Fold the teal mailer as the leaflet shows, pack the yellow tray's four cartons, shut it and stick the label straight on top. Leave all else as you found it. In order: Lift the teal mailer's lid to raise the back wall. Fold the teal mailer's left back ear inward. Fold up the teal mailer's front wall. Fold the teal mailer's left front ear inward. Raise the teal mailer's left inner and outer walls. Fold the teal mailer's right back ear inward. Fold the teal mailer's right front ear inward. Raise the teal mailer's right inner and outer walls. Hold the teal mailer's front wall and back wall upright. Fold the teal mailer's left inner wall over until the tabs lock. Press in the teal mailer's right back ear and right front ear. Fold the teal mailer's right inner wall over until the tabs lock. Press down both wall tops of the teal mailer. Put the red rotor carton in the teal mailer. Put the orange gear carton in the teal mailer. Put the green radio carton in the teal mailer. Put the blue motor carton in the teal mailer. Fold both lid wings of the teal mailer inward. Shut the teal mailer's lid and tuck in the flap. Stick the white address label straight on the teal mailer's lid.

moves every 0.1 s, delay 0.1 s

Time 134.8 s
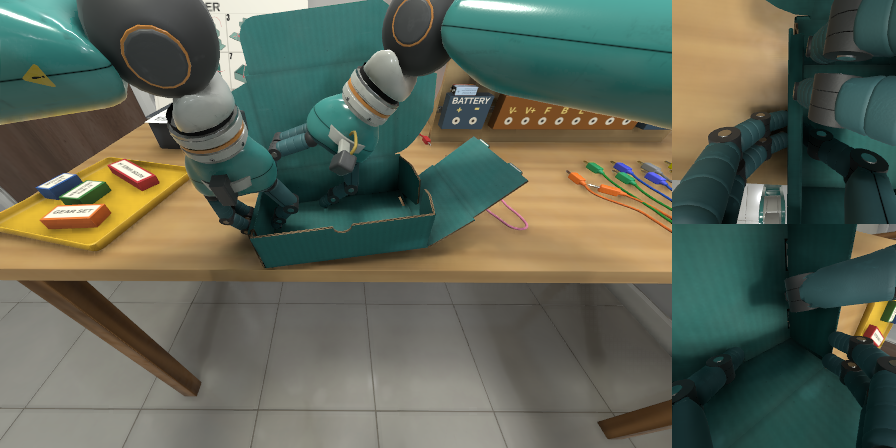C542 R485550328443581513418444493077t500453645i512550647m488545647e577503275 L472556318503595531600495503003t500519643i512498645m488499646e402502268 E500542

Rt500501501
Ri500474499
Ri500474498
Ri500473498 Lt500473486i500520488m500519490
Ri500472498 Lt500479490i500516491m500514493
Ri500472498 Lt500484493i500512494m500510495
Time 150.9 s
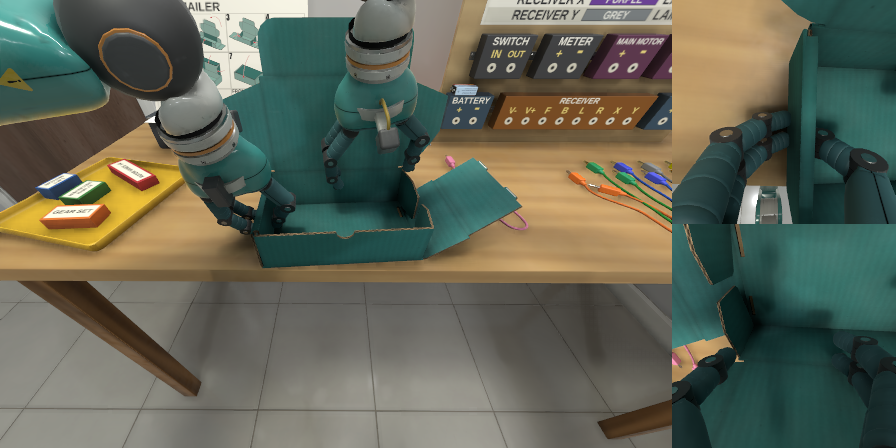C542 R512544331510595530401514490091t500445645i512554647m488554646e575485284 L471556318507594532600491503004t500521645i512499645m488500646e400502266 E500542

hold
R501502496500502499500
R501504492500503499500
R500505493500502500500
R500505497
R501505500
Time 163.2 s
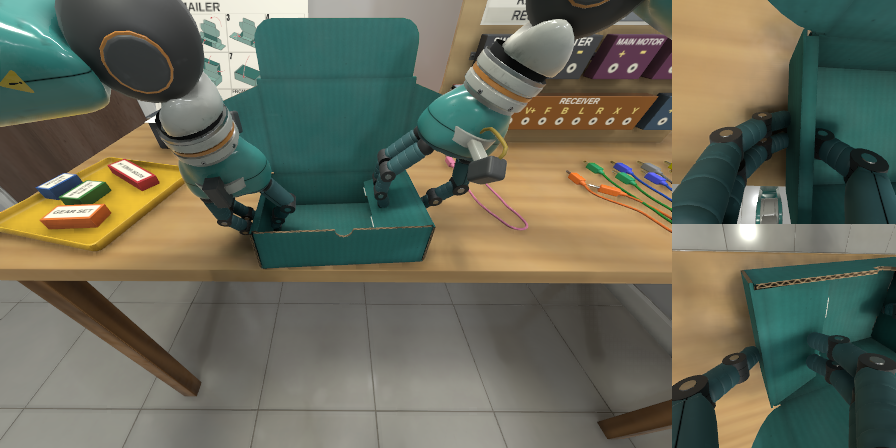C542 R522548319469593519405469493043t500469646i512530647m488529647e603493268 L471557318507594532600492503004t500520644i512499645m488500645e400502266 E500542

hold
R500503500500500499500m500496500
R501509499500500493500i500498499m500495500
R502515499500501486500t500501499m500495500
R502516500501501483500m500495500
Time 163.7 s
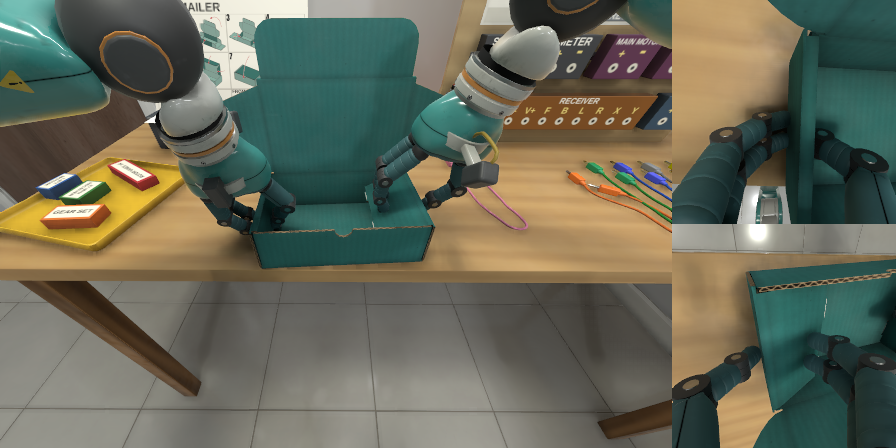C542 R523550319476595519403476493040t500470646i512529647m488526647e601493269 L471557318507594532600492503004t500520644i512499645m488500645e400502266 E500542

R502514500501500484500i500499500m500498500
R503511500500500489500t500507499i500496500m500496499
R504507500500500494500t500507499i500496499
R505504501
R505502501t500504499i500497499m500496499
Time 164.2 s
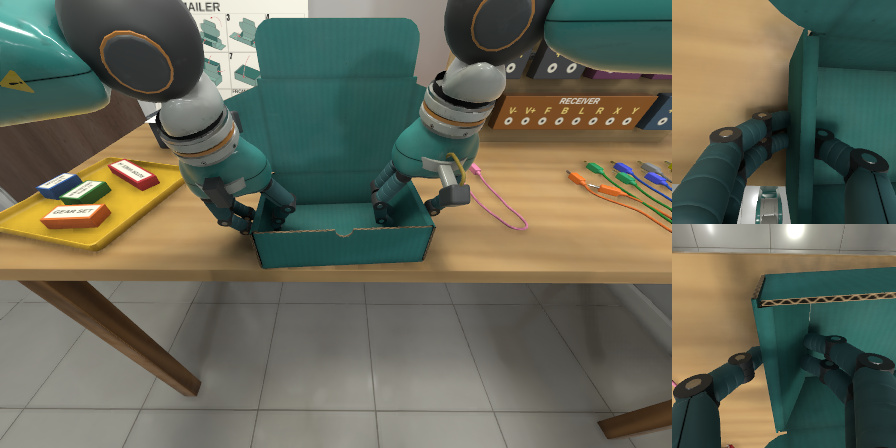C542 R524556319495598521400496493030t500476644i512526646m488522646e594493274 L471557318507594532600491503004t500520644i512499645m488500645e400502266 E500542

R504501500500501502500t500503500i500497500m500496500
R503501500500501503500i500497500
R503500501500500502500t500503500i500496500m500495500
R502500501t500504499i500495499m500493499
Rt500505499i500494499m500492498
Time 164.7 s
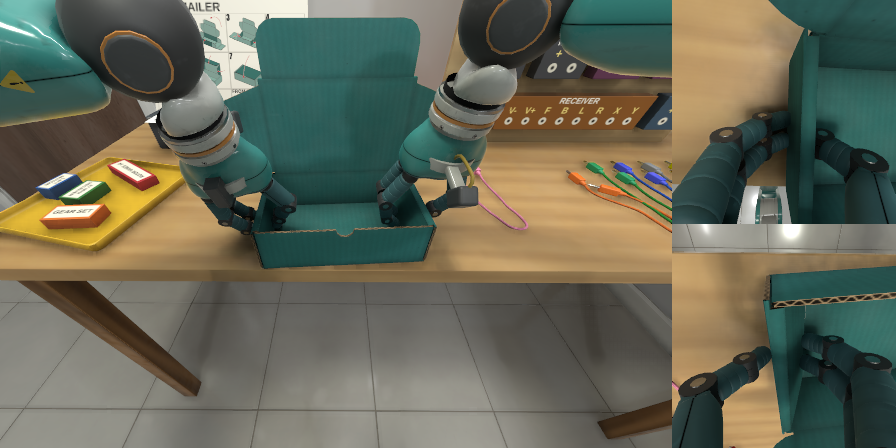C542 R526556319492598521400493494024t500480644i512523646m488521647e596493273 L471557318507594532600491503004t500520644i512500645m488500645e400502266 E500542

Rt500506499i500493499m500491498
Rt500506499i500493499m500491498
Rt500507498i500493498m500490497
R501500500499500501500t500508497i500492498m500489497
R501500500499500503500t500509497i500491498m500488497
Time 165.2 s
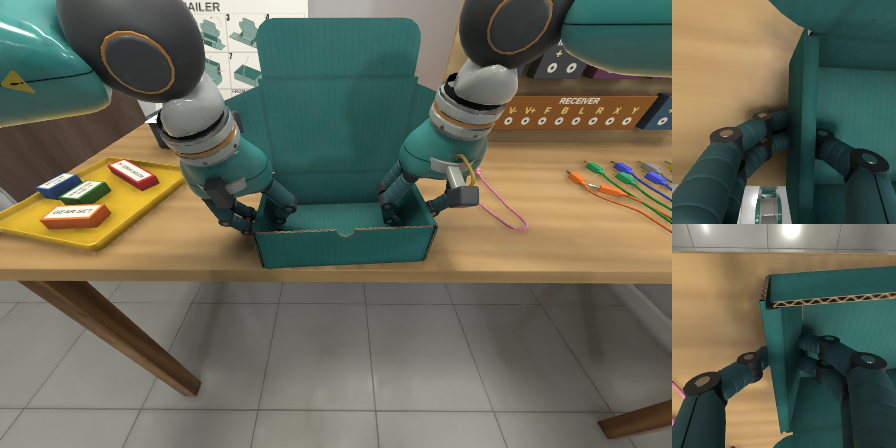C542 R526556319492598520400493494019t500483644i512520646m488518646e596493272 L471557318507594532600491503004t500521644i512500645m488500645e400502266 E500542

R501500501500500505500
R501500500500500504500t500510496i500490497m500487496
Rt500512495i500489496m500486495
Rt500513495i500488496m500485495
hold
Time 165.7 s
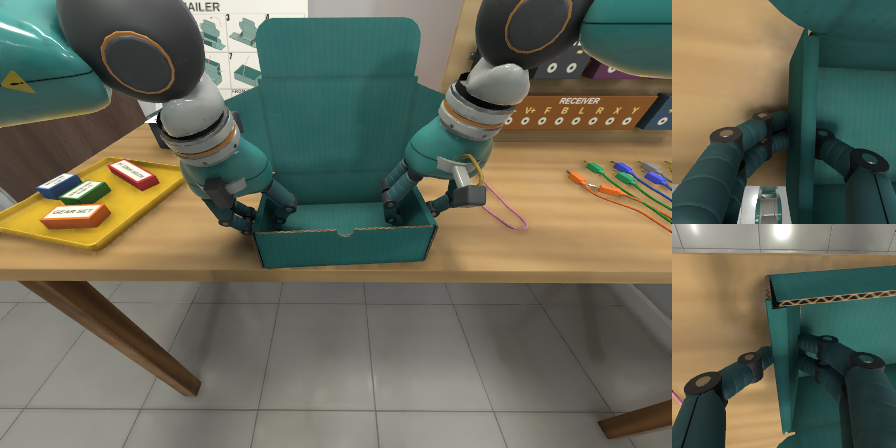C542 R526556319487597520401488493017t500484644i512519646m488518647e598494271 L471557318507594532600491503004t500521644i512500645m488500645e400502266 E500542

Rt500514494i500488495m500484494
Rt500515494i500487496m500484494
Rt500516494i500488496m500484494
hold
Rt500516493i500490497m500485495
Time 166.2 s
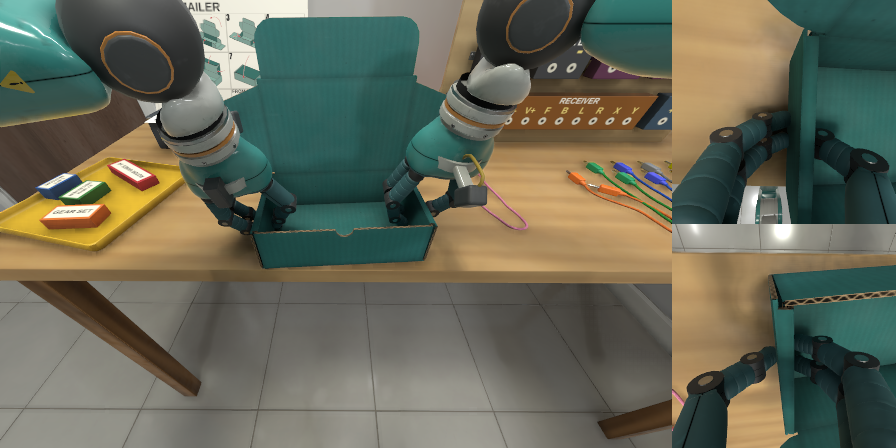C542 R526556319487597520401488494007t500488643i512512645m488512645e598494271 L471557318507594532600492503004t500520644i512500645m488500645e400502266 E500542

R499500500499500504500t500517492i500490496m500485494
R500499501499500509500t500518491i500490496m500485494
R500499501500500510500t500518491i500491496m500485494
Rt500518491i500490496m500484493
Ri500489495m500482492
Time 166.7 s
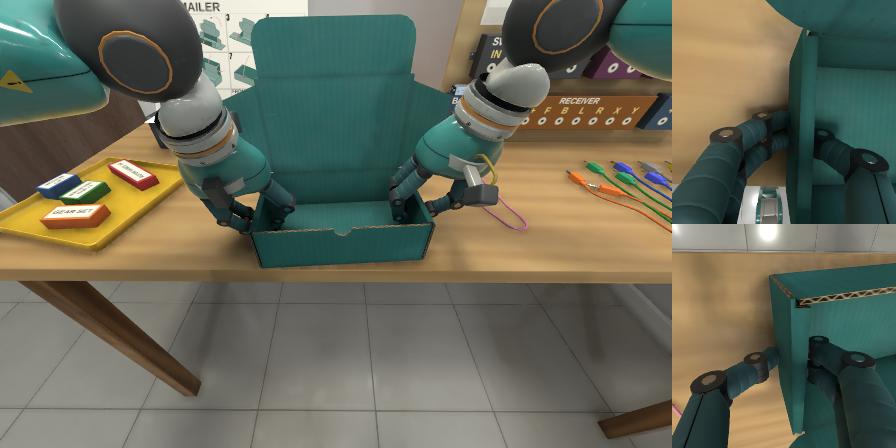C542 R526555319477595520403478494004t500490643i512511644m488511646e602495268 L471557318507594532600492503004t500520644i512499645m488500645e400502266 E500542

Rt500519490i500488495
hold
R498501500500500496500t500520490i500487495m500481491
R498501499500500489500t500516492i500490496m500483493
R497501500500500484500t500513494i500493497m500486494
R497502500501501482500t500511495i500495498m500488495
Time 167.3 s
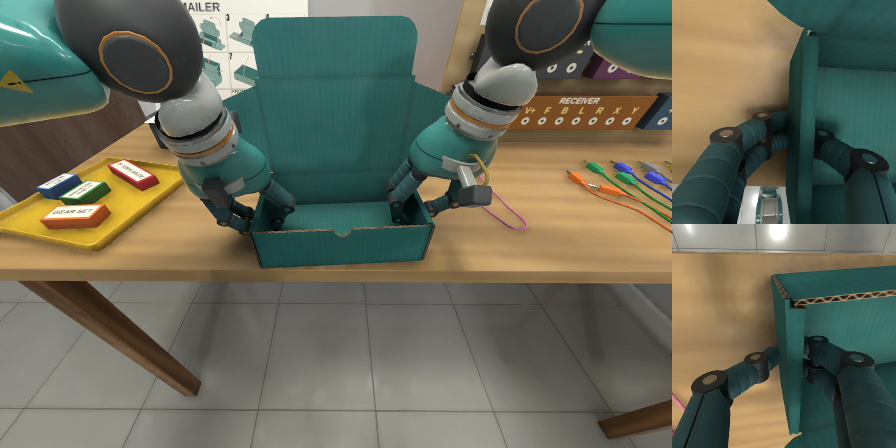C542 R526556319490598520401492493004t500489643i512510645m488510646e597493272 L471557318507594532600492503004t500520644i512500645m488500645e400502266 E500542

R497502500501501482500t500510496i500496499m500490496
R498502500501500482500t500509496i500497499m500492497
R499502500501500486500t500509496i500498499m500493497 Lt500480492m500517490
Rt500508496
R501502501500500498500i500499500m500494498
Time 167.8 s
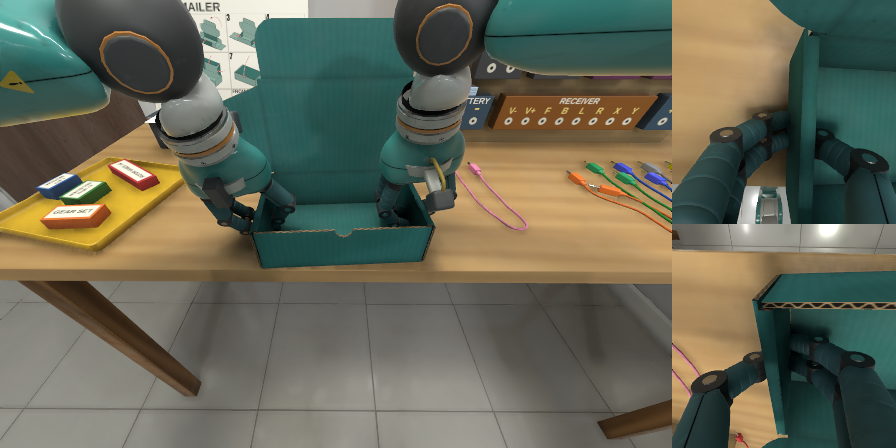C542 R526556319515596522402516494005t500488644i512511645m488510645e586492278 L471557318507594532600491503004t500520644i512500645m488500645e400502266 E500542

Rt500509496m500495498
hold
Ri500499500m500495499 E509497
E528491
E546485
E549484
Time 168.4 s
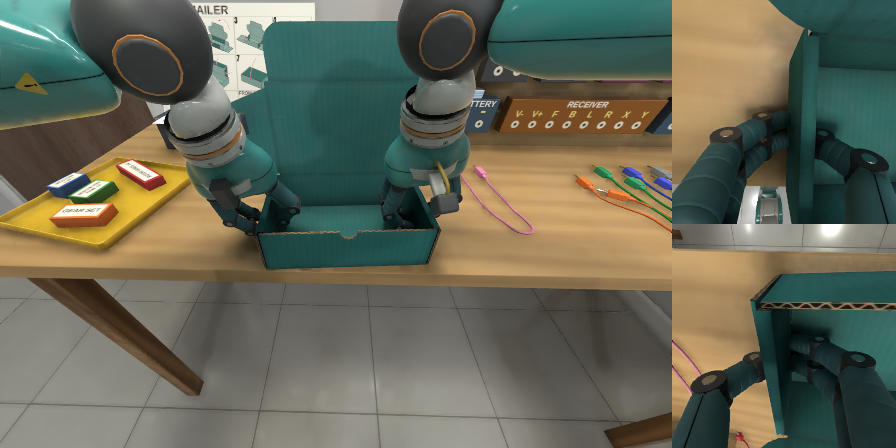C541 R532557317517596521401517500006t500488644i512511645m488510646e588492273 L477557320509594532600491497004t500520644i512500645m488500645e402503272 E504541

hold
hold
hold
hold
hold
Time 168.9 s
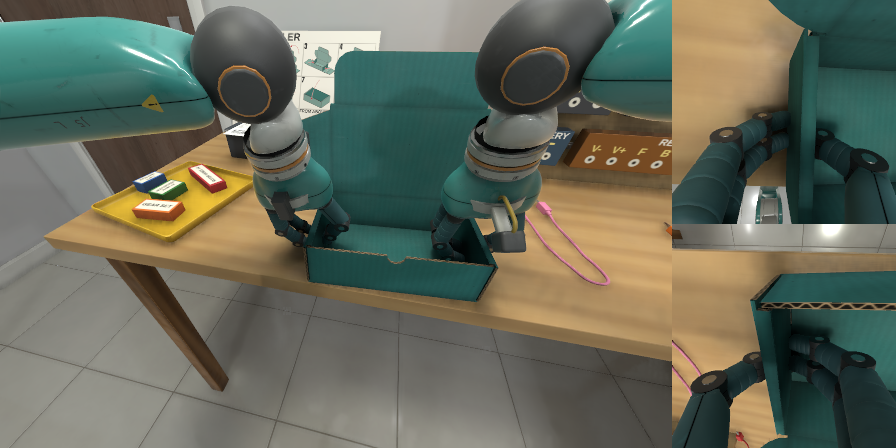C538 R544558311519596518402517514006t500488644i512512645m488510646e594493258 L490558321514594530598491483004t500521644i512500645m488500645e410504285 E512538

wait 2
R501501500t500507497m500496499 Lt500487495i500505498m500511494
Rt500502499i500499500m500499500 L501502499t500497499i500501500m500503499
R501500500500500501500t500499500i500501500m500501500 L502501498499499500500t500501500i500499500m500499500
R501499500500500503500t500498500i500503500m500503500 L504500498499499499500t500502500i500498500m500498500
R501498501500500503500t500497500i500504500m500504500 L505499498499499499500t500503500i500496500m500497500
R501497501501500504500t500496500i500506500m500507500 L505497497499499499500t500505500i500492500m500493500
R501494500501500509500t500495500i500505501m500507501 L504493498499499498500t500507500i500482500m500482500
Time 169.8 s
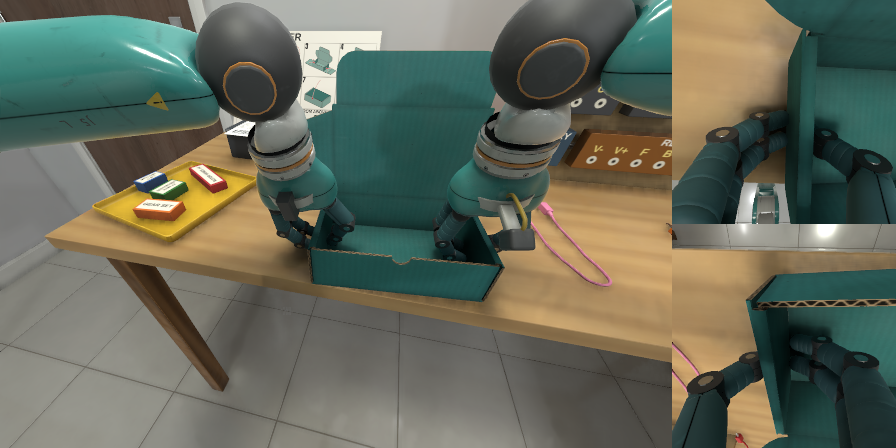C538 R544556311515597519402512514014t500483645i512515645m488514646e596493257 L492557320514595529598490485012t500525645i512495645m488495646e411504285 E512538

R502490499502500513500t500495500i500504501 L503489498499499497500t500503501i500483501m500480500
R503482499502500514500 L501482499500499496500t500499500i500489501m500485500
R502477499502500514500t500499501i500502501m500502500 L499476500500500496500t500496501m500495501
R501475500502500512500e518489489 L499473500499500497500t500494500m500501501e496493503
R503478500500500512500 L498475501499500498500t500494500
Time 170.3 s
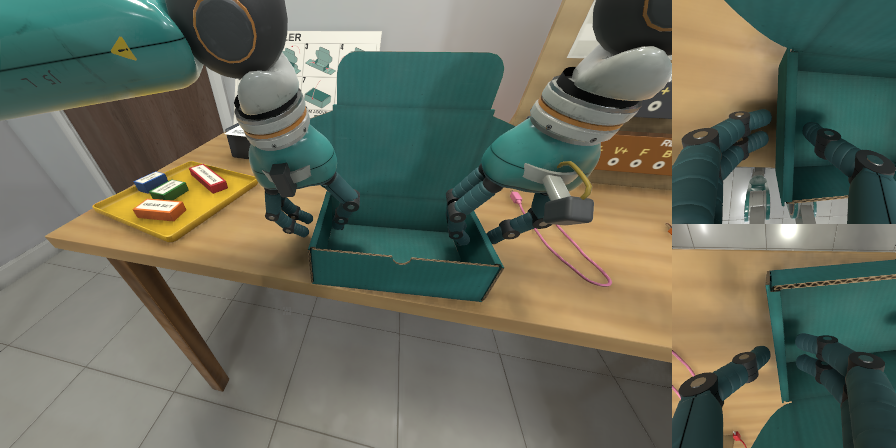C538 R545546311491597523402488514023t500479646i512519646m488519646e607490249 L492547319520594528598484486029t500525645i512480646m488478646e408501286 E512538

R511491500495498518500 L491487502498500499500t500496500
R519504499491496523500 L484500503497501500500
R515506500494498517500 L488505502497501500500
R505502501
hold
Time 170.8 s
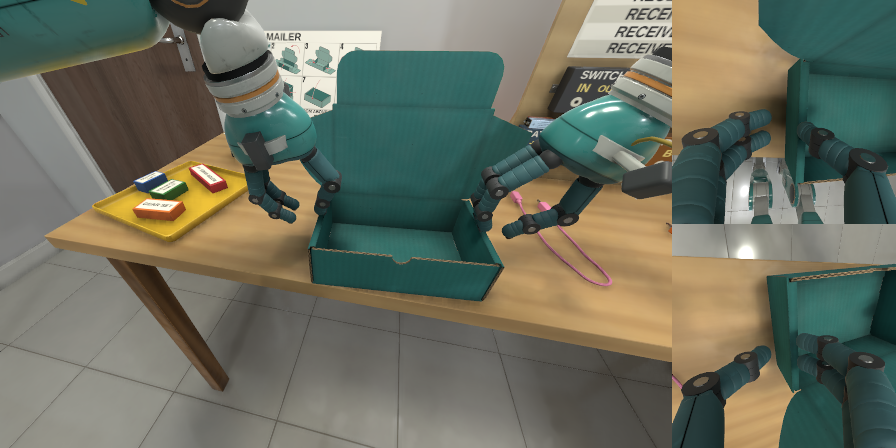C538 R549545310464592514408462513023t500479646i512520647m488520646e613491241 L488544320521595525597482485024t500521645i512480646m488480647e404499285 E512538

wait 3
L500500500
hold
hold
R501502499500499500500 L500502500500499501500
R502503499 L501504499
